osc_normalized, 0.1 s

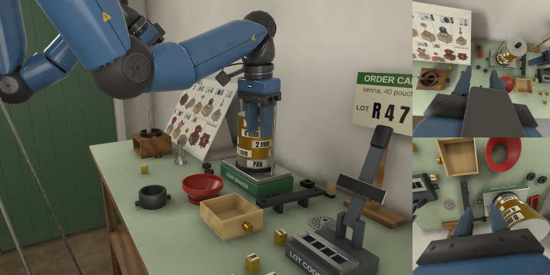R 571 -98 190, 8 4 -100, -7 100 3, 38. L 470 181 336, 68 -5 -74, -9 -100 -1, 44. Base. Camera 147 -641 361, 45 85 -27, 88 -47 -2

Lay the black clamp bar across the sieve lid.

[0.016, -0.066, -0.122, -0.009, 0.023, -0.056, 0.18, 0.000, 0.000, 0.000, 0.000, 0.000, 0.000, 0.07, 0.000, 0.000, 0.000]
